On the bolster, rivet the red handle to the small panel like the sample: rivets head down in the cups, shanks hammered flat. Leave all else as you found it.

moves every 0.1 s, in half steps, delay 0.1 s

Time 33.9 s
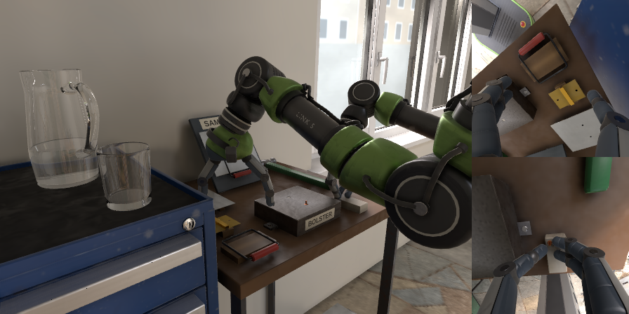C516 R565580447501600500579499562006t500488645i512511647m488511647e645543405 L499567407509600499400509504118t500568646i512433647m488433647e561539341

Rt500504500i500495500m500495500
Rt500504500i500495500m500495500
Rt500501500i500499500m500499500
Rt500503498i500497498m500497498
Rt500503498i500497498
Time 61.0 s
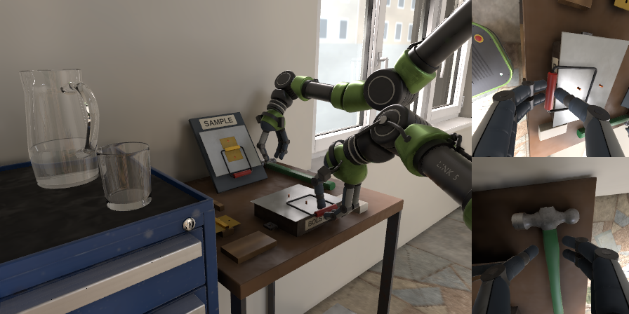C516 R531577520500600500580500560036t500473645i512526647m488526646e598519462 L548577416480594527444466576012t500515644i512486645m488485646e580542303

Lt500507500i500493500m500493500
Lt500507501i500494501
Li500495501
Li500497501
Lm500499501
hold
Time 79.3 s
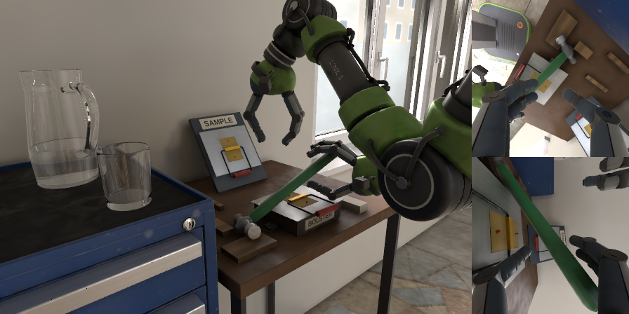C516 R545561435412500547500400500062t500462646i512537647m488545645e680533414 L518537419504600505407502538037t500528645i512473647m488473647e562536350

R501488497 L438494402502486499500
R501490497 L442492400502486499500
R503492497m500499500 L446494399502486499500
R509494494 L451492395502486499500
R518496491 L456492393502486499500
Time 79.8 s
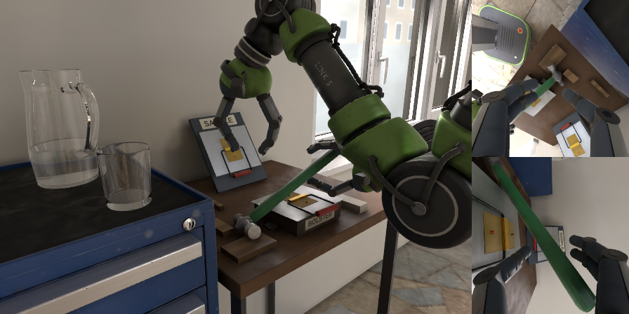C516 R545559435412500547500400500059t500462646i512537647m488538646e680533414 L505536398504600508404502528037t500528645i512473647m488473647e559539340

R530498483 L460490391503486501500
R544498476 L464490391503484501500
R556500468 L468490390501484502500
R564500465 L471490393501486502500
R562498466 L479492407501488502500
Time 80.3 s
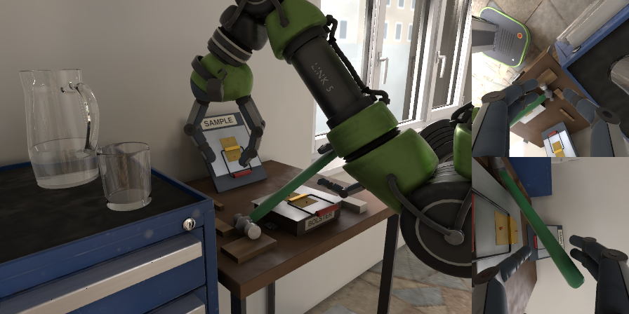C516 R552558431412500547500400500059t500462646i512537647m488538646e685530420 L496534375504599510401502517037t500528645i512473647m488473647e559541331

R555498471 L485492426501490502500
R541498479 L493496455
R529498486
hold
hold
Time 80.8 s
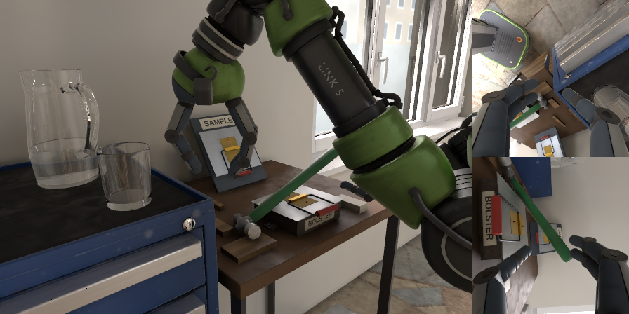C516 R562558426412500547500400500059t500462646i512537647m488538646e688524436 L492533361502599511401501511037t500528645i512473647m488473647e560541326

hold
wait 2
R502500499
R502502499
R502504499
hold
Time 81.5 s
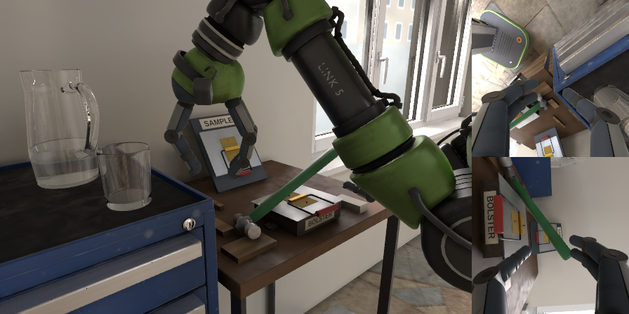C516 R563558425412500547500400500059t500462646i512537647m488538646e688524437 L492533361502599511401501511037t500528645i512473647m488473647e560541326

hold
hold
R497486488510494494500t500505500i500495500m500495500
R490476476523486486500t500508500i500493500m500492500
R474478463536476477500t500509498i500493499m500494499
R460490456547470468500t500503500i500497500m500498500
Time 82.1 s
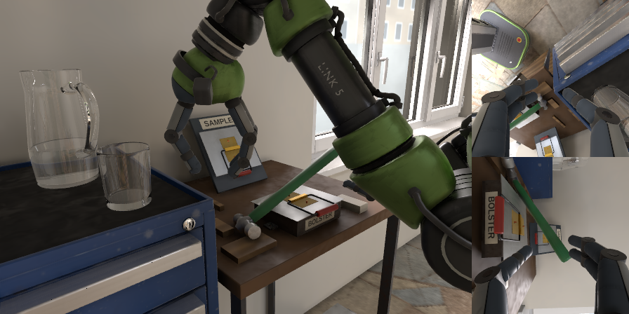C516 R562557424410500544497400495053t500465646i512534647m488535647e687524438 L492533361502599511401501511037t500528645i512473647m488473647e560541326

R446498453551464460500t500504500i500495500m500495500
R439504451553462455500t500503501
R434504455552460453500i500496500
R433502458551458449500t500506498i500496499m500496499
R431498463545458447500t500517495i500487497m500488497
